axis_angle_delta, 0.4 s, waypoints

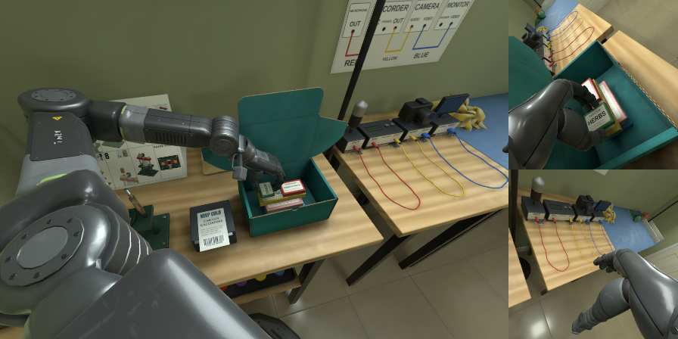R 518 -154 347, 0 0 -100, 100 0 0, 96, tips 15 -12 123, 21 106 124, 4 106 125, -13 107 122, -28 104 102. L 385 258 111, -1 0 -100, -76 65 1, 36, tips 15 -22 124, 24 -73 125, 7 -73 125, -10 -42 56, -22 -42 51. Base. Head 37 46. Camera 58 50 595, 54 42 -73, 61 -79 0

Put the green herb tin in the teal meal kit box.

right position: 0.0 0.0 0.0; rotation: 0.64 -0.74 -0.22 0.2
left position: 0.5 -0.2 -3.8; rotation: -0.03 -0.33 0.94 1.3; gripper: 2.2; thumb: 0.3 -2.8 -0.8; index: -0.1 1.5 -0.4; middle: -0.1 1.4 -0.5; ring: 0.0 0.1 0.1; little: 0.1 0.1 0.0
base: 0.0 0.0 0.1
head: -0.2 0.0
